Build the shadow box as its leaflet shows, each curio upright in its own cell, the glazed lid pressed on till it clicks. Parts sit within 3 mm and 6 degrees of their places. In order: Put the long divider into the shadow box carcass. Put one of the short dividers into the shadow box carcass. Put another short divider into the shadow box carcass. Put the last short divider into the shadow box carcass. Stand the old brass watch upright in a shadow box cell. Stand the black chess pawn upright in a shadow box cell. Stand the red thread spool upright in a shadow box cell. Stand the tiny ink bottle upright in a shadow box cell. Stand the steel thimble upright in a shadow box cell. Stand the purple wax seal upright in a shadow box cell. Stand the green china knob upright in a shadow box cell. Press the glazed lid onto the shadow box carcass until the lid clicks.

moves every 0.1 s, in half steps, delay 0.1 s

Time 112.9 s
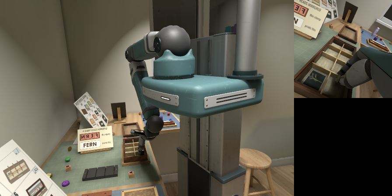C512 R483618464470595502495497600000t515535625i517551625m506544567e485494477

Rt500493500i498516501m500500503
Rt500497500i498511499m500500505
Rt500501500i499506499m500500506
Rt500503500m500499504
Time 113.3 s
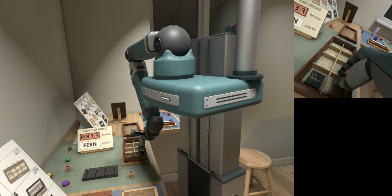C512 R483618464470595502495497600008t515530625i516561626m506544571e485494477

Ri500499500m500500502
Rm500500501
hold
Rm500500501
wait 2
R500482500
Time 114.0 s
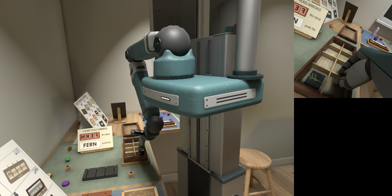C512 R483618464470595502495497600004t515533625i516561625m506543574e485494477

R500462500
R492448503500496500500
R478446506501492498500t500494500i499506500
R450452512501480496500t500485500i499515500
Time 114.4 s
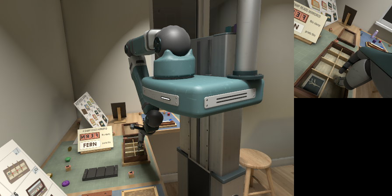C512 R482608465470595501492496600006t515532625i516562625m506544574e484484477

R424460517503470493500t500486500
R406470514504464491500
R399478510502464490500i500503500
R396484502503464493500
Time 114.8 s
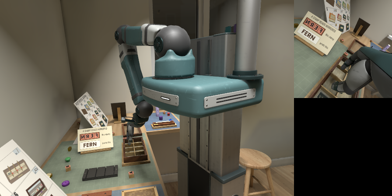C512 R464602468476597496469496595026t515518625i515575625m506544574e473469468

R394486497503464493500
R392490490504462491500
R390492484506462491500
R389494476505464493500
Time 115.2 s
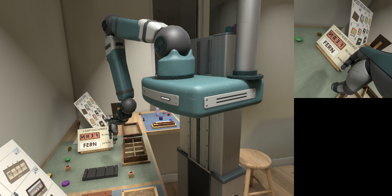C512 R443600467484599494445496583026t515518625i515575626m506544574e462462456

R390494469505464493500
R393498462505464493500
R395500456505466493500
R397502451504466495500
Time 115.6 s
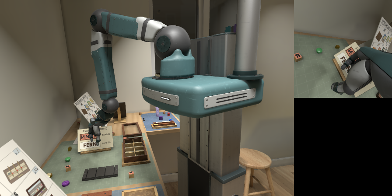C512 R421599460491599494425497566026t515518625i515575626m506544574e454460444

R397502444506466496500
R401506439506468496500
R405508435506468496500
R409510430506468496500
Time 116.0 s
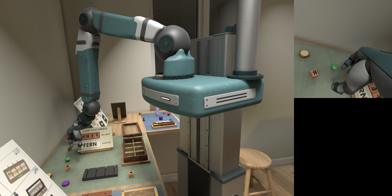C512 R401601449496600497412498547026t515518625i515575626m506544574e446463433

R415512428506470496500
R423518429505472498500
R433522435505476498500
R453526451503484499500
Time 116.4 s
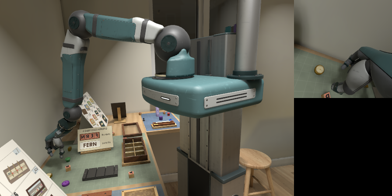C512 R385604435499600501404499528026t515518625i515575626m506544574e441468423

R471526469501490498500
R489516485500496500500
hold
hold
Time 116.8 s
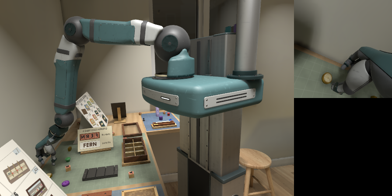C512 R381608431500600501403499524026t515518625i515575626m506544574e439472420

hold
R496520494500498500500
R493540491
R493552491500498500500
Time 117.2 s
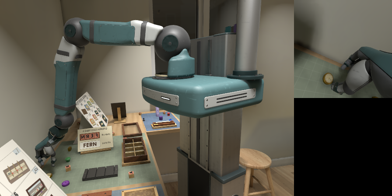C512 R381612430500600501403500523026t515518625i515575626m506544574e438476420

R494552493
R497546497
R499536497
R500520500
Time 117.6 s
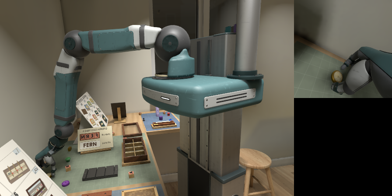C512 R380621430500600501403499522026t515518625i515575626m506544574e437486420

hold
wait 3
Rt500506500i500494500
hold
Rt500506500i500494500
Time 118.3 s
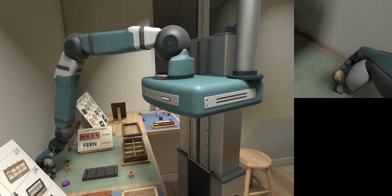C512 R380622430500600501403499522024t515519625i515573626m506544574e437486420

R498500499t500505500i500494500
Rt500505500i500494500
Rt500502499i500497499
Rt500504499i500497499m500500498
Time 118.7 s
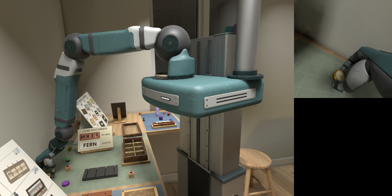C512 R380622429500600501403499522018t515523625i515568626m506544574e437486420

Rm500500497
hold
Rm500500497
hold
R500498500
R500482500
